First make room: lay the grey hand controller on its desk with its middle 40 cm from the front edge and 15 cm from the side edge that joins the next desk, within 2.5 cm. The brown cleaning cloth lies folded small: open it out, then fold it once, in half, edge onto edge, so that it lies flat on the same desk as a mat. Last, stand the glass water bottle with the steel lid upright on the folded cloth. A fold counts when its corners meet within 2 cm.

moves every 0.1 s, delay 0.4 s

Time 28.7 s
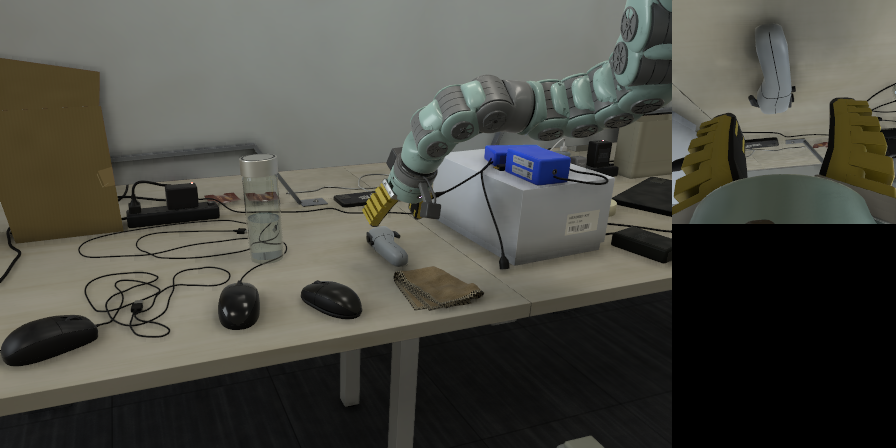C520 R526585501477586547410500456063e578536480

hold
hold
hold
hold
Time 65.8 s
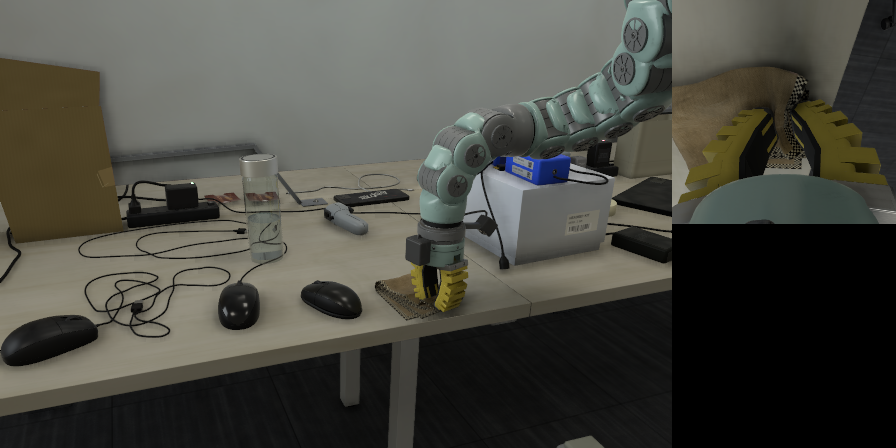C520 R539604461501600499559499419010e576542475

R500487502
R499482502
R498483502
R499490502
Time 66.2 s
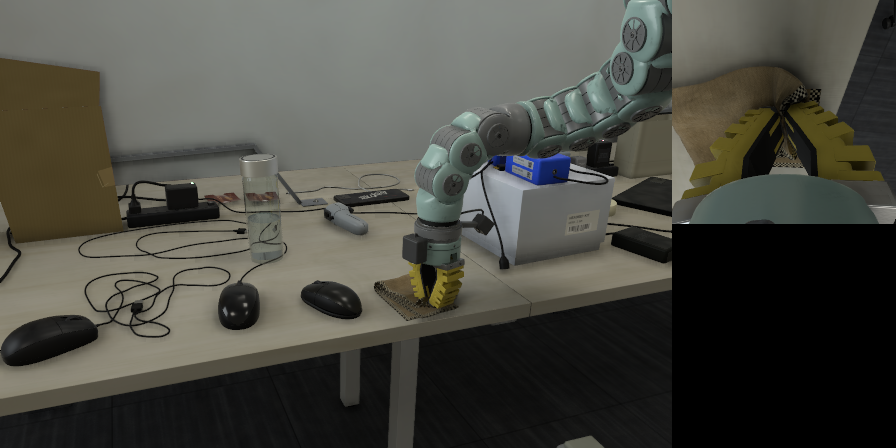C520 R538603463501600499559499419001e575541476

R500496501
hold
hold
hold
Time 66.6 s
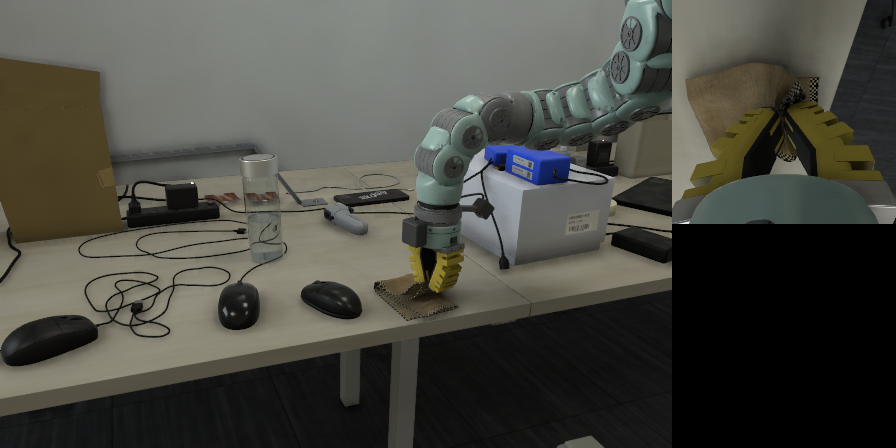C520 R538597463501600499559499419001e576539477

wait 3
R497494503
R495487508
R490479515501501501500
R486475521503502502500e491482513
R482475527506503503500e489480513
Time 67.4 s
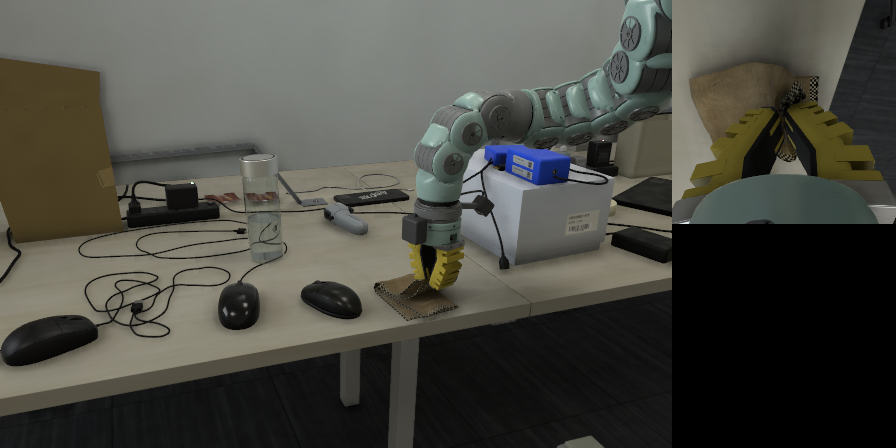C520 R538597463501600499559499419001e575538478

R480480531508504504500e489483511
R478488533509505505500
R476496535509505506500
R477506535509505506500
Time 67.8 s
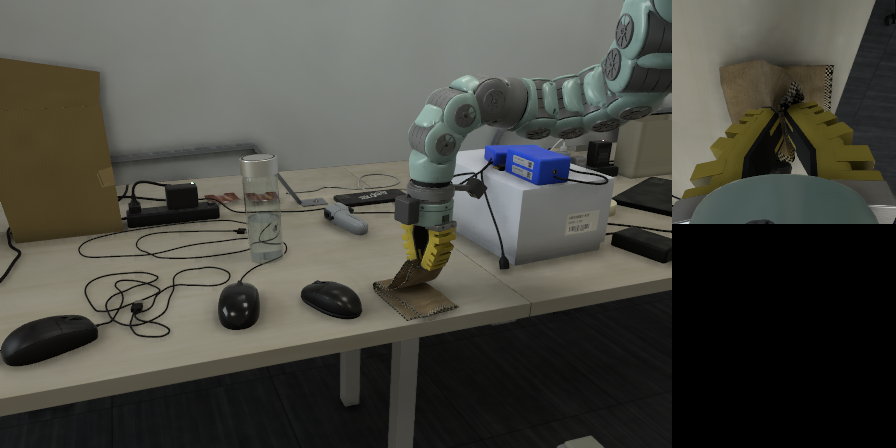C520 R533588470499600502558502418001e572532482

R479515534509505505500
R481524528509505505500
R485529522509505505500
R491529515508504505500
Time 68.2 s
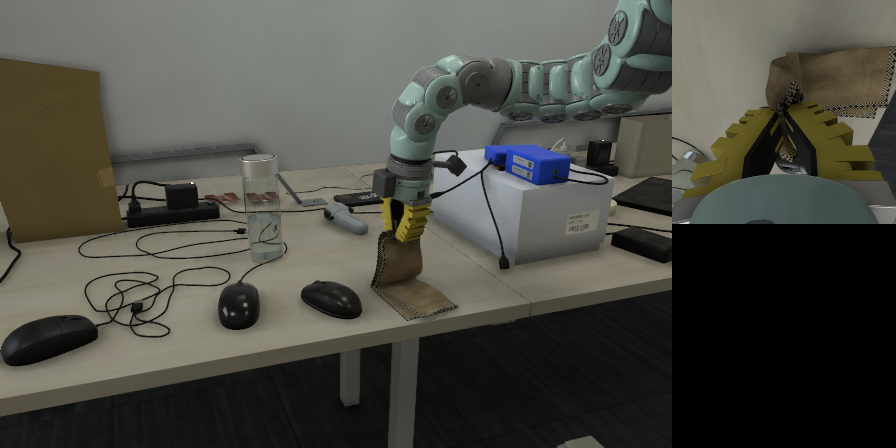C520 R525584481493599512552514416001e569529484

R495526509506502504500
R497521504504501503500
R499518502
R499511500
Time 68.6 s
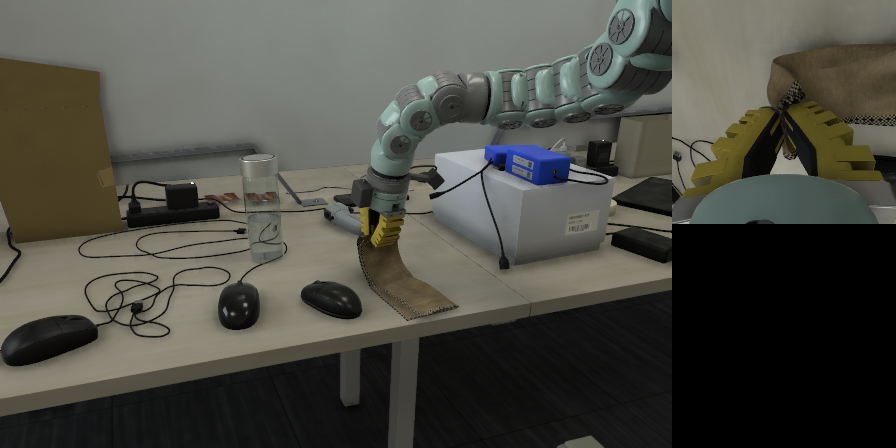C520 R517594494487596525544528415001e563535480

R501505501501500500500
hold
R500500499
hold
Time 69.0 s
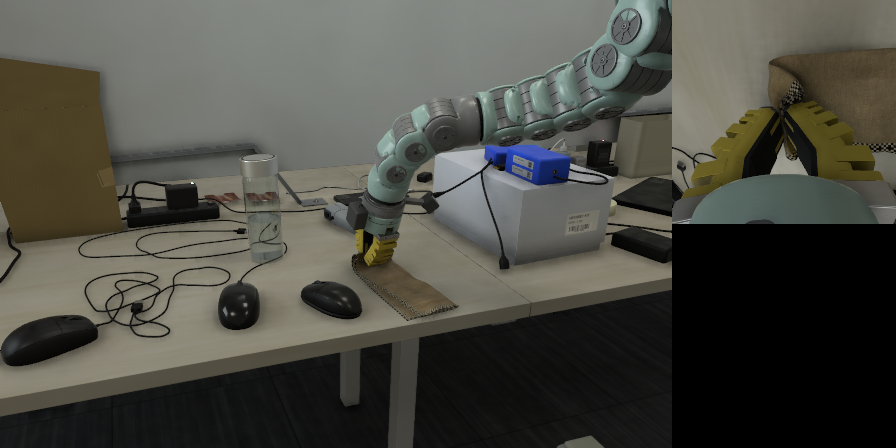C520 R516601496485594530542533415001e562538478

hold
hold
hold
hold
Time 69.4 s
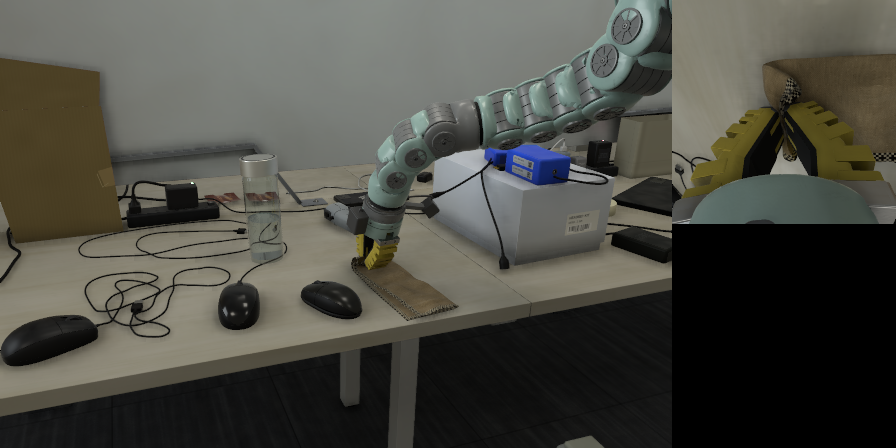C520 R516602496485594531542534416001e562539477

R500499501496500498534
R499499501492500496500
R499499502490500496500
R500501500489500495500
R502502499489500495500
R500502498490501495500
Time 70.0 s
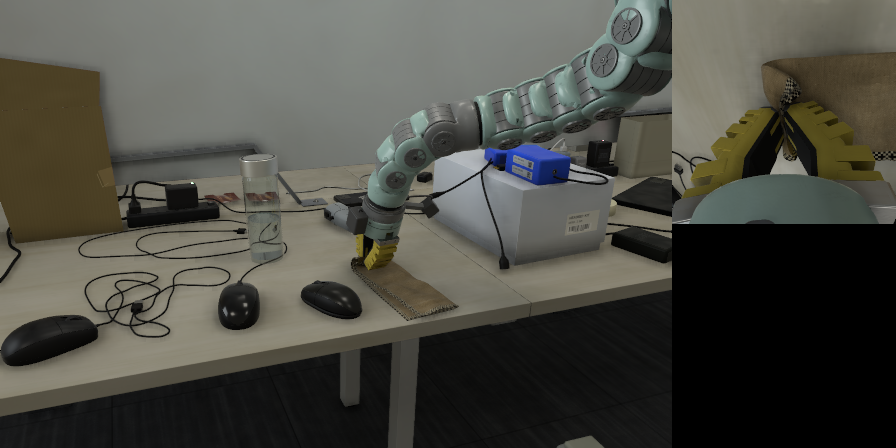C520 R516602496487595527542530415001e560538477

R498501505495504498500
R494499513500507502500
R491498521504510504500
R489497524505512505500
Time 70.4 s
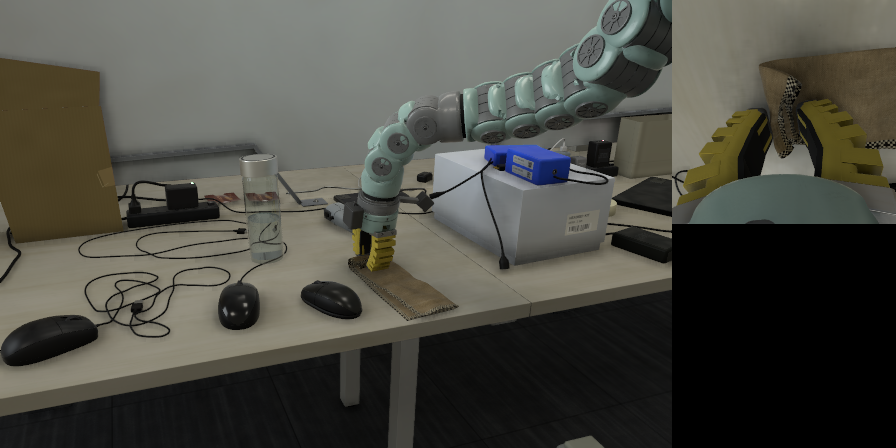C520 R516602496492599515544517412028e557536478

R488493522505512505500e480486495
R491488519504510504500e483484497
R494482509503507503500e496489499
R498479500501506501500e511495503
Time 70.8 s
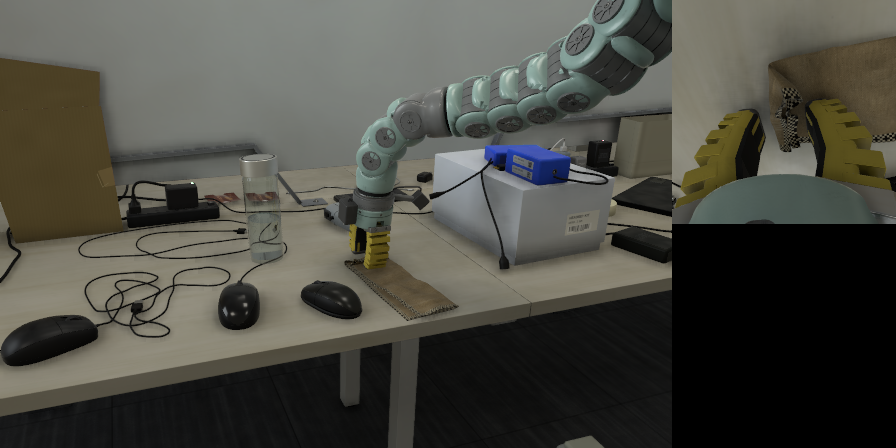C520 R513602502492599514534515407036e549533477

R501483489497509500500e513498505
R502490484494514500500e508498504
R502495480493518500500e506499501
R502497478493519500500e507501501
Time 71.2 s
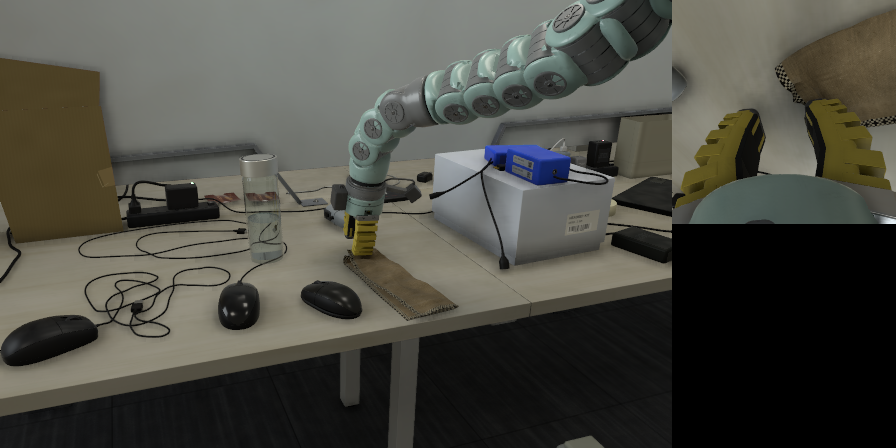C520 R510598508489598519521521405036e546529477

R503498477493518500500e507502502
R504498478493518500500e508503504
R505499478493518500500
R504498480493519500500
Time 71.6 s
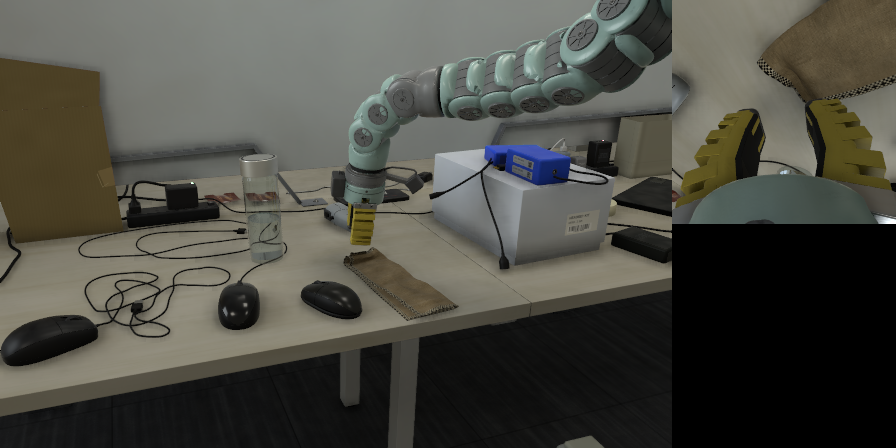C520 R510593503492599515504515401036e550528478

R505499484495519499500
R504499487497519500500
R504500487498519500500
R504500487497520500500
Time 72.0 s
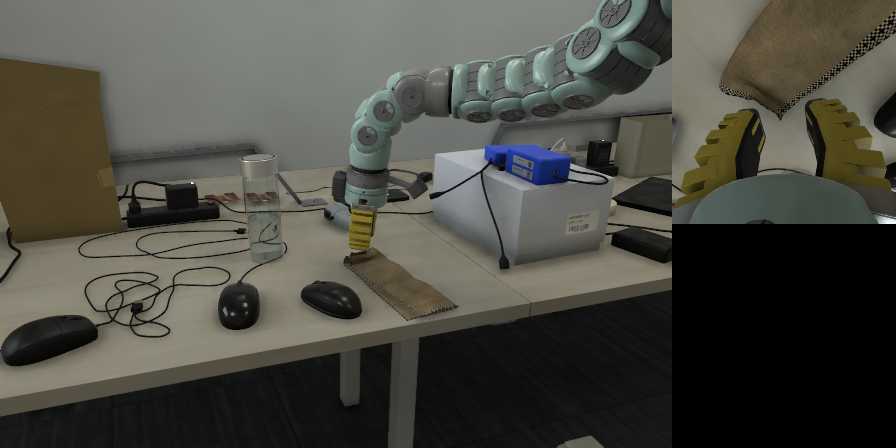C520 R512592493494600508479506402036e553529479

R504499487497520500500
R504499488498520499500
R506500488498520499500
R506501487498519499500
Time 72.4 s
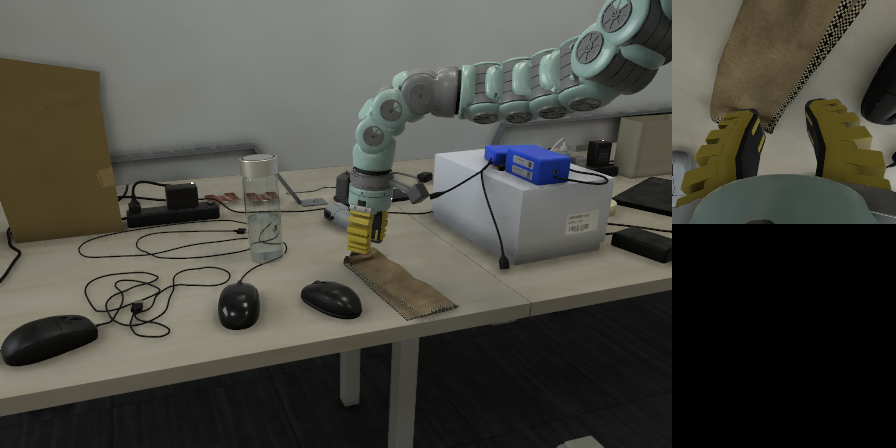C520 R514592487496600504451501413036e556530480

R506501488498519500500
R505500488498519500500
R505500489498519500500
R504500489498516500500
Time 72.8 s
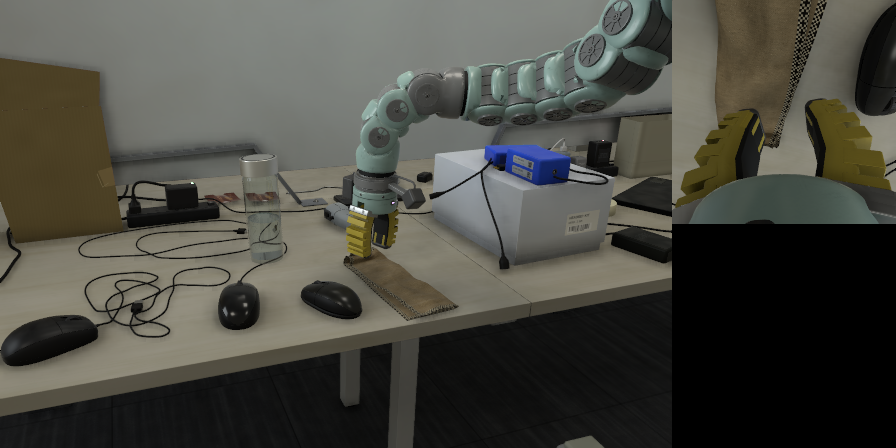C520 R515591482497600502431499427036e557530479

R502500493498510500500
hold
hold
hold
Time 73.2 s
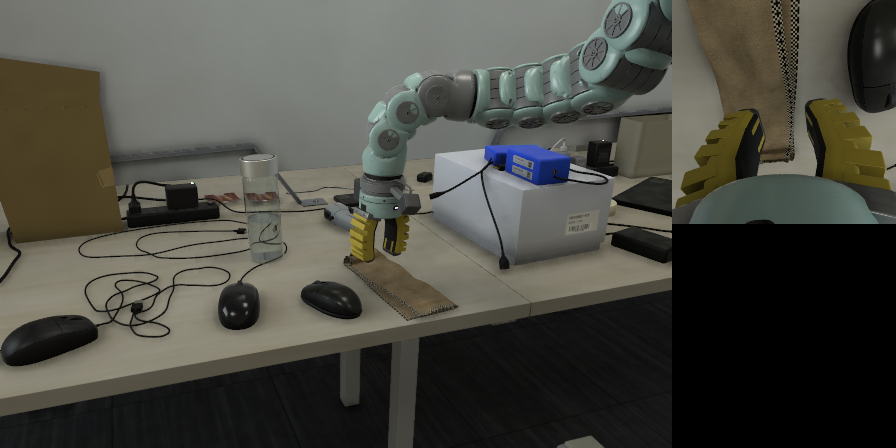C520 R518591477497600500415498448036e559532479

hold
hold
hold
R500505500
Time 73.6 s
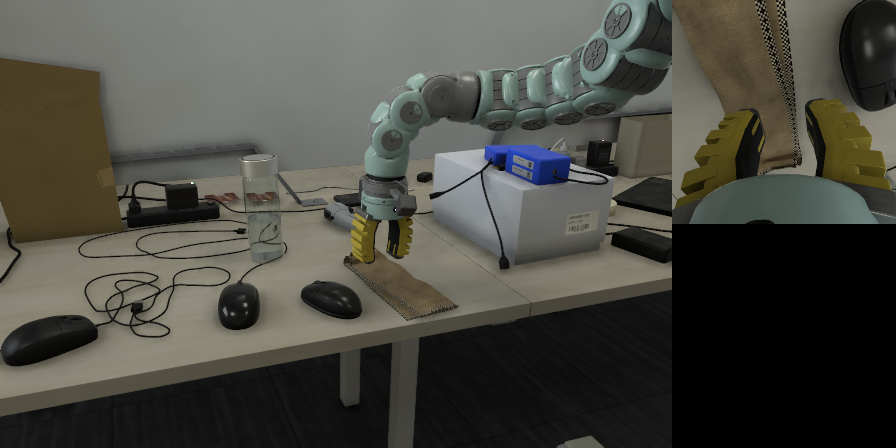C520 R518591476497600499410497456036e560532479

R499511500500499500500
R499516500500498500500
R499517500500498500500
R499517500500498500500
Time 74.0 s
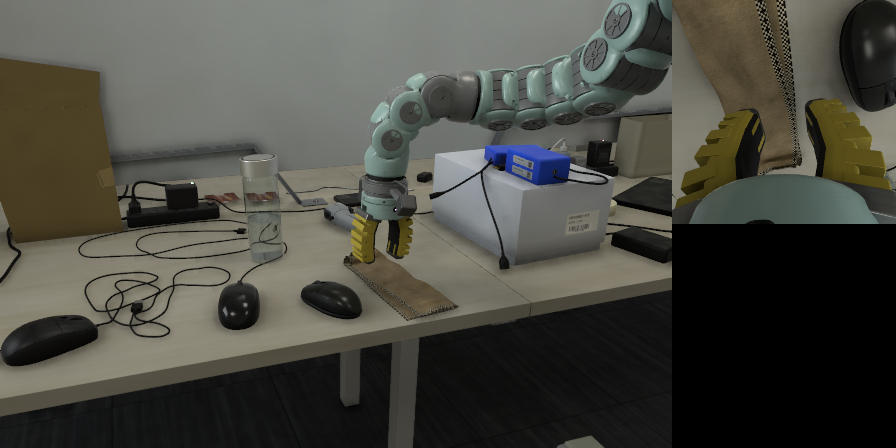C520 R518591476497600499411497455036e560532479

R499517500500498500500
R498515499
R499513500501498500500
R500508500
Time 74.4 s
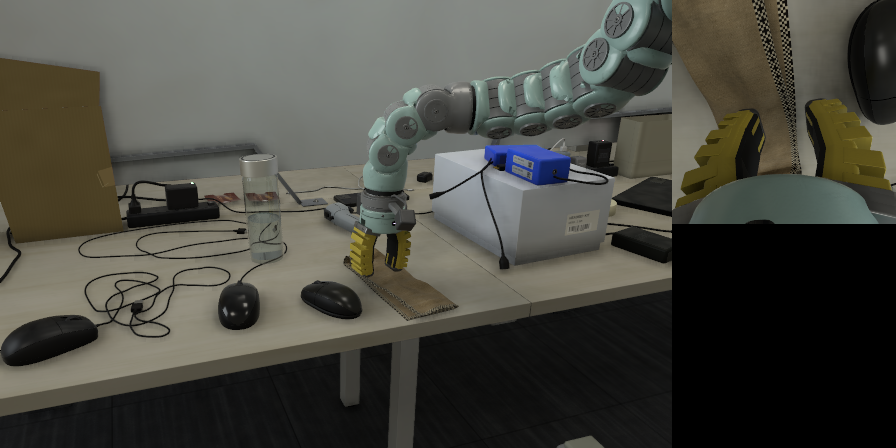C520 R518598476498600498411497454036e559535477

R500503500
hold
hold
hold
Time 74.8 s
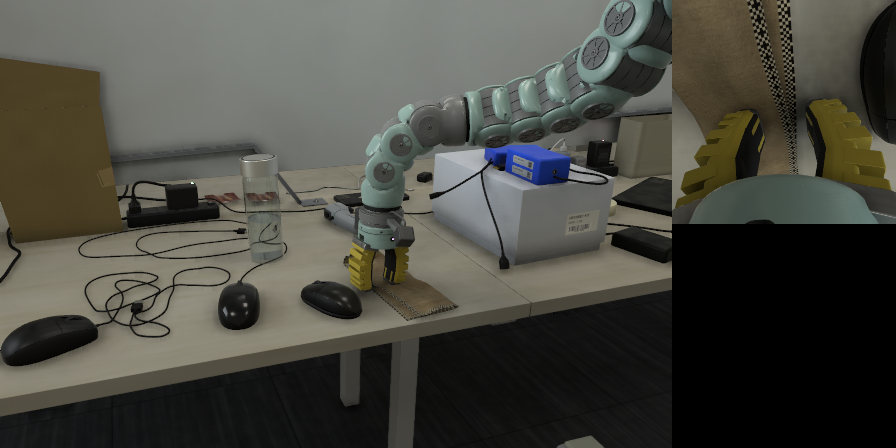C520 R518604476498600499413498451036e557537474

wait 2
R503500501500500500464
R505501503
R507501504
R506501503
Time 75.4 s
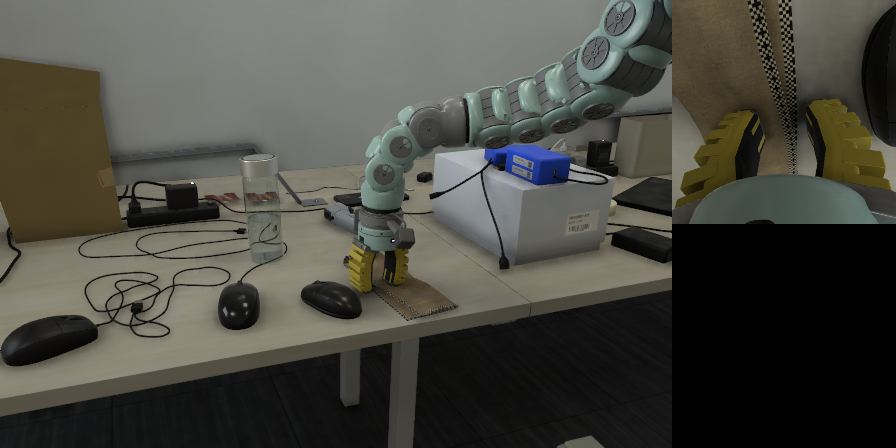C520 R518604476498600499413498451036e557538474

R506502503
R506502503
R505502503
R503501501
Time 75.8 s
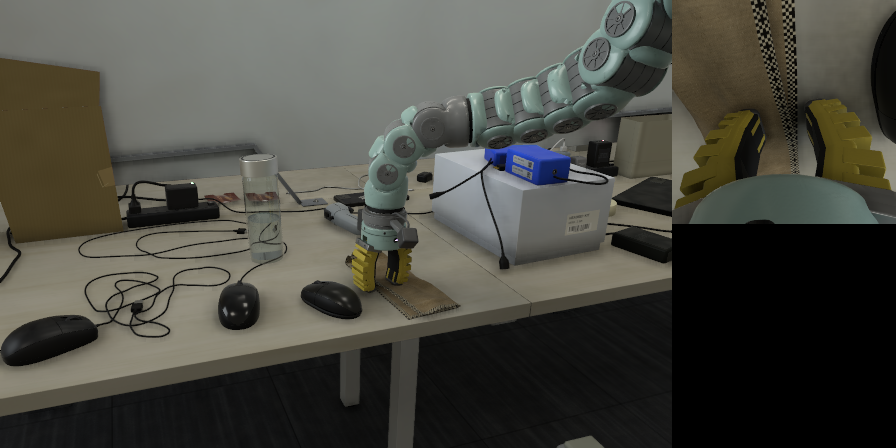C520 R519604477498600499413498451035e559538475

R502495501
R502488500
R502483502
R502484502
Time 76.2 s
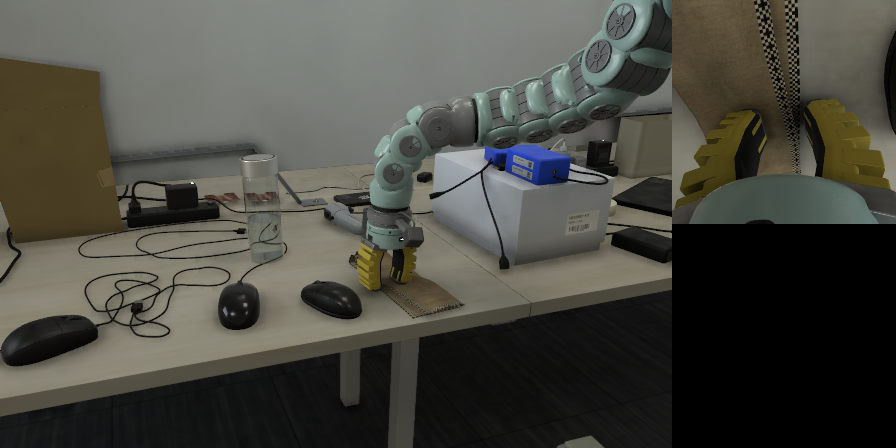C520 R521604478498600499413498451027e561538477

R501490501
hold
hold
hold
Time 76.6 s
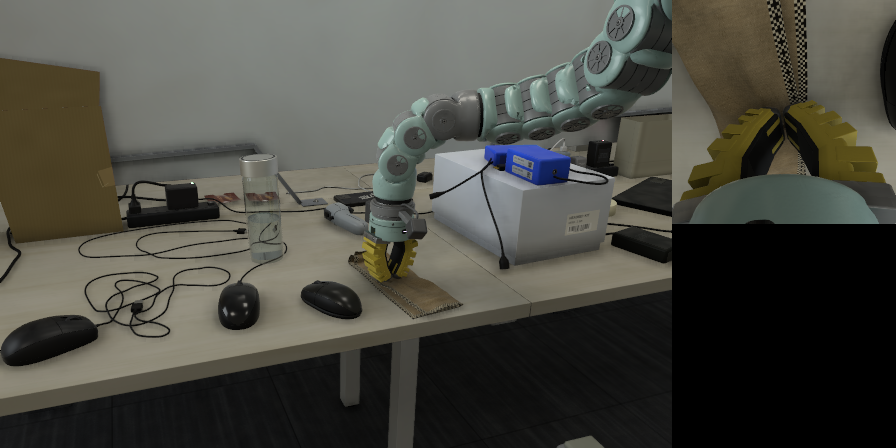C520 R522600478498600499413498451000e563537479

hold
hold
R498503499500500500534
R495505498
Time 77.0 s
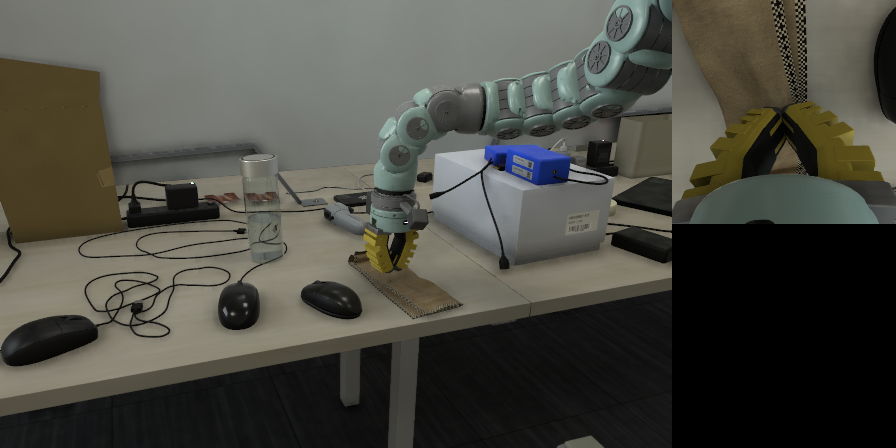C520 R522597478498600499413498451000e563535480

R494507497
R495508497
R497509498
R498509499
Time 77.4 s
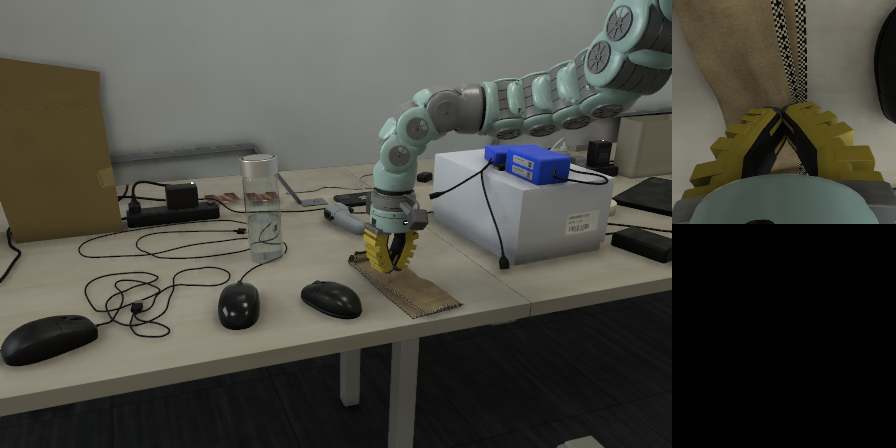C520 R522598478498600499413498451000e562536479

R499508499500500500500
R500507499
R500505500
R500502500
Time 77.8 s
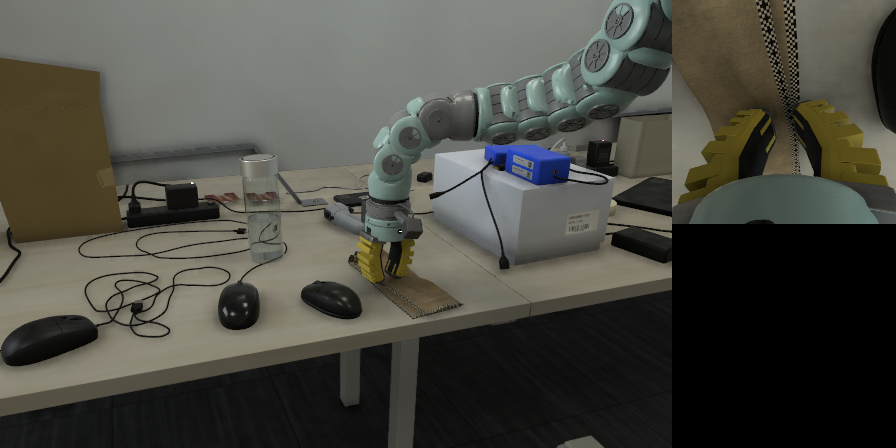C520 R520601477498600499413498451022e560537477

hold
hold
hold
R503501501500500500464
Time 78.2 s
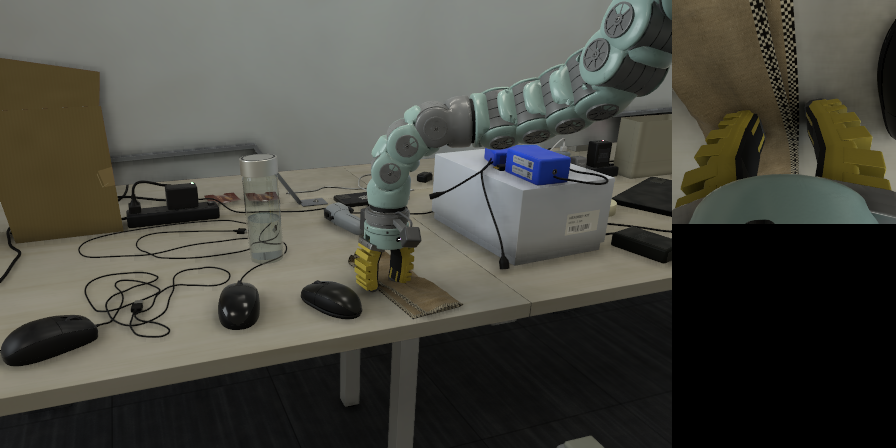C520 R520604477498600499413498451036e560538476

R505501502
R507501504
R507502504
R507502504
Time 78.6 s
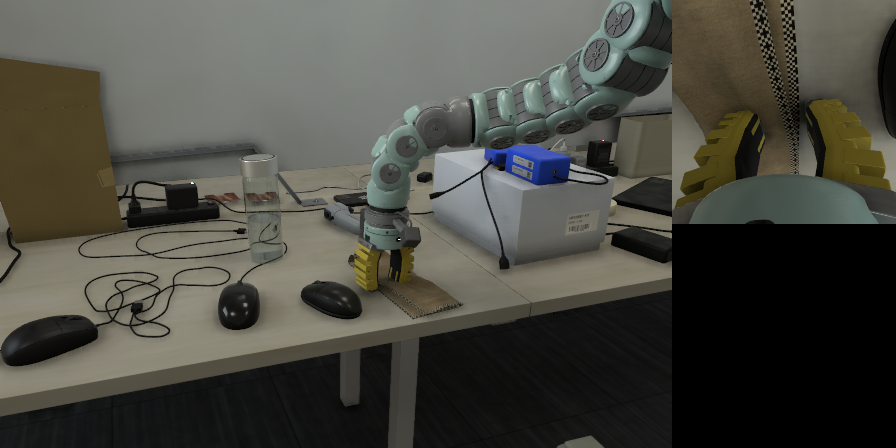C520 R520604477498600499413498451035e560538476

R506502503
R504502502
hold
hold
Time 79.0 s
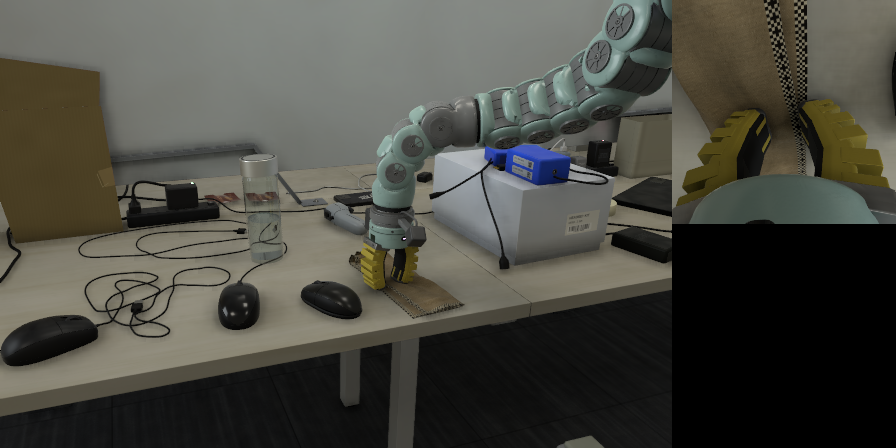C520 R522604479498600499413498451022e562539477

hold
hold
hold
R501494500
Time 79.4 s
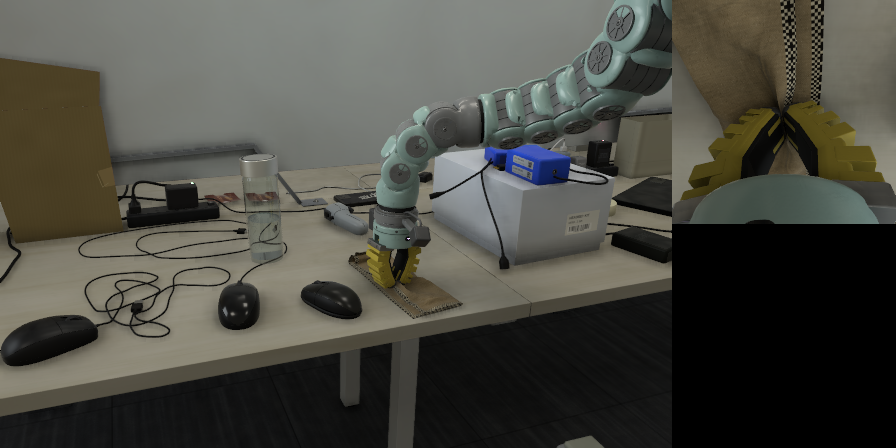C520 R524604479498600499413498451001e563539478

R502487501
R503483502e504489509
R502484502
R500489500
hold
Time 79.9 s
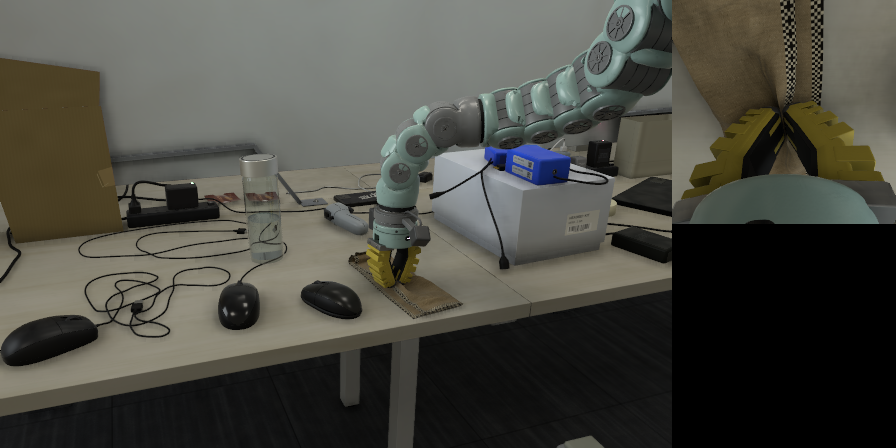C520 R524603479498600499413498451000e564538479

R500500500
hold
hold
hold
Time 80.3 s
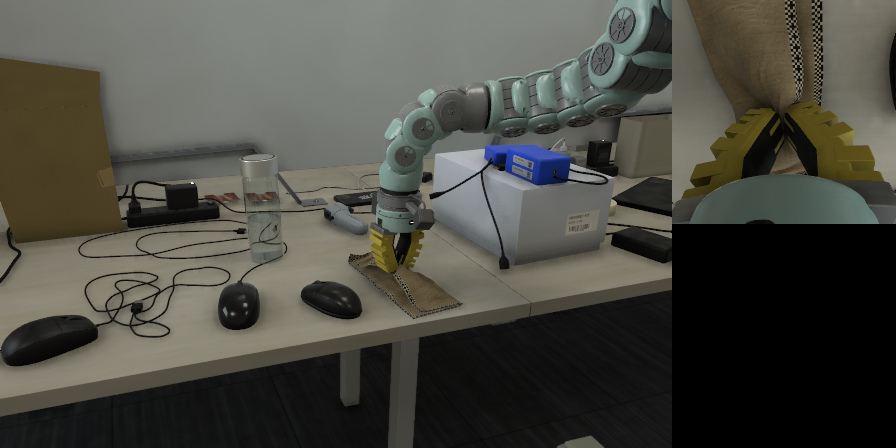C520 R525597480498600499413498451000e565535481

hold
R505496503
R512491507
R523486514
R531486517500501499500e531496516
R538495520e536504512
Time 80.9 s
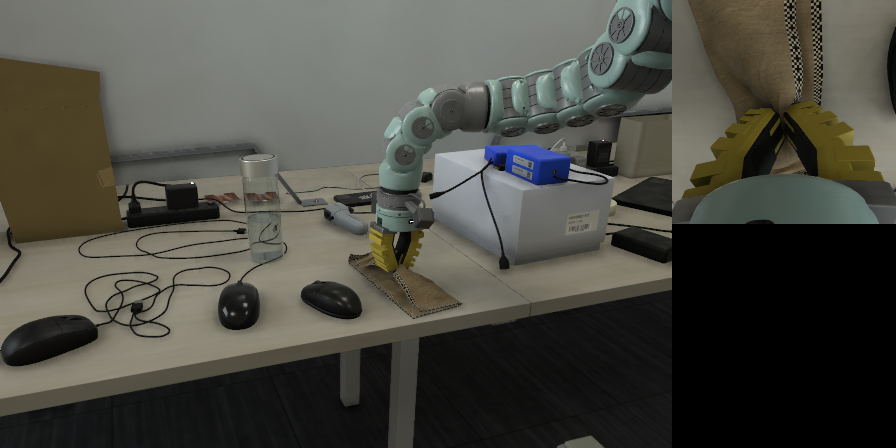C520 R525597480498600499413498451000e565535481

R537506519500501499500
R532519517
R524526513501501499500
R514525508
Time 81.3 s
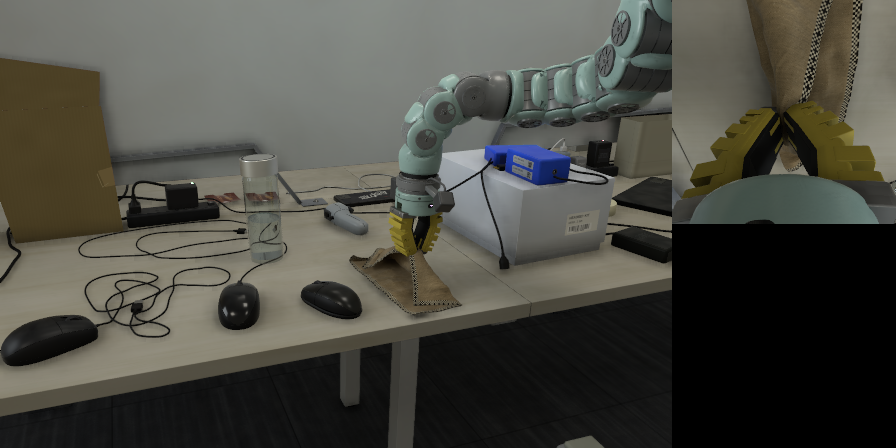C520 R534592485499600499412499452000e573532487

R507518503
R501510501
hold
hold
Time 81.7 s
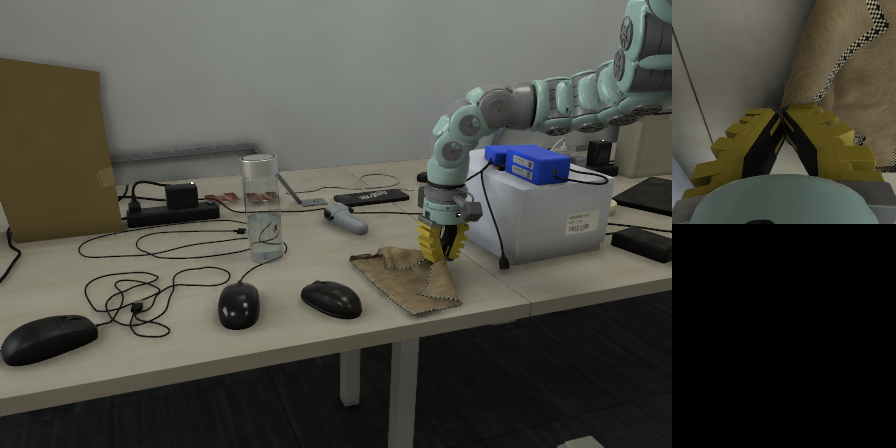C520 R546600491500600500412500453000e585536489

hold
R501500500
hold
R501500500500500500515
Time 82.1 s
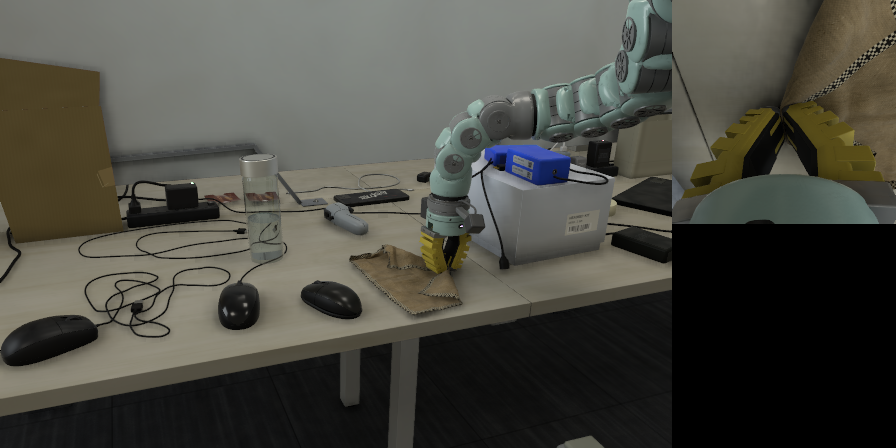C520 R547604492500600500412500453000e586538488

R500500500
hold
hold
hold
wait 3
